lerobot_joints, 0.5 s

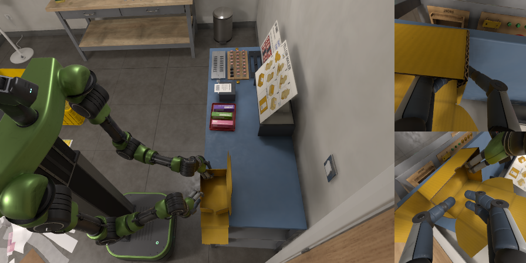R joints -16 -1 116 0 -104 -46, 505 -28 943, 43 61 -67, 24 64 73, 17, tips 0 -18 146, 12 17 146, -12 16 147. L joints -19 2 95 -43 -86 -62, 555 151 836, 46 -5 -89, 2 100 -5, 9, tips 0 15 145, 12 -12 145, -12 -10 143. Torso joints 667. Base. Camera 620 -424 2155, -10 54 -83, 100 4 -9
{"right_j1.pos": -16.5, "right_j2.pos": -0.6, "right_j3.pos": 115.7, "right_j4.pos": 0.2, "right_j5.pos": -104.4, "right_j6.pos": -45.7, "right_grip.pos": 14, "right_thumb_x.pos": 0.0, "right_thumb_y.pos": -18.0, "right_thumb_z.pos": 145.9, "right_index_x.pos": 11.5, "right_index_y.pos": 16.5, "right_index_z.pos": 146.1, "right_middle_x.pos": -11.5, "right_middle_y.pos": 16.2, "right_middle_z.pos": 146.9, "left_j1.pos": -19.0, "left_j2.pos": 1.5, "left_j3.pos": 95.2, "left_j4.pos": -43.3, "left_j5.pos": -86.5, "left_j6.pos": -62.4, "left_grip.pos": 7, "left_thumb_x.pos": 0.0, "left_thumb_y.pos": 15.1, "left_thumb_z.pos": 144.6, "left_index_x.pos": 11.5, "left_index_y.pos": -11.9, "left_index_z.pos": 145.5, "left_middle_x.pos": -11.5, "left_middle_y.pos": -9.6, "left_middle_z.pos": 143.3, "t1.pos": 667.4, "forward.pos": 0.0, "left.pos": 0.0, "turn_left.pos": 0.0}

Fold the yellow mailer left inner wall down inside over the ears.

{"right_j1.pos": -16.7, "right_j2.pos": 1.3, "right_j3.pos": 113.4, "right_j4.pos": 0.1, "right_j5.pos": -104.4, "right_j6.pos": -48.0, "right_grip.pos": 14, "right_thumb_x.pos": 0.0, "right_thumb_y.pos": -17.9, "right_thumb_z.pos": 146.0, "right_index_x.pos": 11.5, "right_index_y.pos": 16.7, "right_index_z.pos": 145.9, "right_middle_x.pos": -11.5, "right_middle_y.pos": 16.1, "right_middle_z.pos": 147.0, "left_j1.pos": -18.8, "left_j2.pos": 1.5, "left_j3.pos": 94.6, "left_j4.pos": -43.3, "left_j5.pos": -86.0, "left_j6.pos": -62.2, "left_grip.pos": 0, "left_thumb_x.pos": 0.0, "left_thumb_y.pos": 13.6, "left_thumb_z.pos": 143.4, "left_index_x.pos": 11.5, "left_index_y.pos": -12.2, "left_index_z.pos": 145.1, "left_middle_x.pos": -11.5, "left_middle_y.pos": -5.4, "left_middle_z.pos": 142.8, "t1.pos": 667.3, "forward.pos": 0.1, "left.pos": 0.1, "turn_left.pos": 0.0}
